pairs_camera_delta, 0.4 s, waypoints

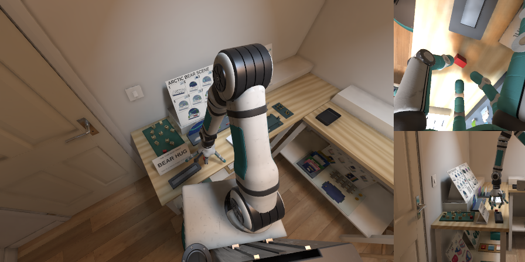R 54 153 904, 0 56 83, 1 -83 56, 40, tips 0 -28 146, 112 -37 129, 17 23 147, -16 23 147, -109 -36 133. Base. Camera 1703, 0 -57 -83

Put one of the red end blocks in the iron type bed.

position x=+0 y=+5 z=+7 rotation rx=+0.0 ry=+0.3 rz=+0.4 grip=-6 thumb thumb_x=+0 thumb_y=+4 thumb_z=+0 index index_x=+0 index_y=+0 index_z=+0 middle middle_x=-3 middle_y=-4 middle_z=+0 ring ring_x=+3 ring_y=-4 ring_z=+0 little little_x=-4 little_y=-1 little_z=-4 | base forward=+0 left=+0 turn_left=+0.0
